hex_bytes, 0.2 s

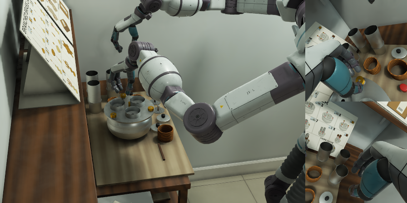R -120 899 1961, 1 100 0, -100 1 6, 32, tips 21 31 153, 34 84 155, 9 84 154. L -123 1004 1753, 1 100 0, 83 -1 -55, 27, tips 21 -35 154, 34 -82 155, 9 -82 155. Base. Camera 1174, 0 52 85, 100 -1 0

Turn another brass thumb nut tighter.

800800800800800800BAC8008008008008008008008008007FB7FE8057F680E3B5C6C800800800800800800800800800800800800
